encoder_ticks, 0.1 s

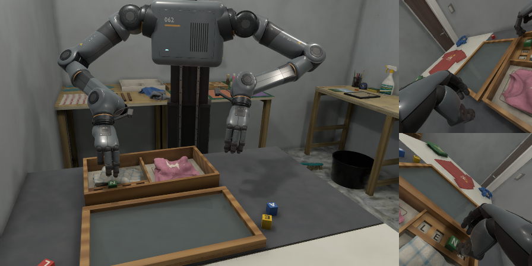R joints 15 56 -51 111 17 -42 44, 533 -182 103, 9 0 -100, 92 38 8, 31, tips 16 20 124, 26 71 126, 6 64 124, -14 43 56. L joints 3 72 -53 137 3 -57 79, 407 179 150, 0 -9 -100, -100 5 0, 33, tips 17 -22 124, 26 -71 124, 6 -71 125, -15 -71 121. Torso joints 788. Base. Camera 1332 114 541, -93 -4 -36, -6 100 4
2219,2687,1470,3308,2236,1574,2547,31,16,20,124,26,71,126,6,64,124,-14,43,56,2086,2866,1446,3606,2084,1404,2952,33,17,-22,124,26,-71,124,6,-71,125,-15,-71,121,788,0,0,2048

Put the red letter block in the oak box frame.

2216,2691,1471,3310,2236,1577,2547,31,16,20,124,25,71,126,6,64,124,-14,43,56,2082,2871,1449,3607,2084,1409,2953,33,17,-21,124,26,-71,125,6,-71,124,-14,-72,121,788,0,0,2050
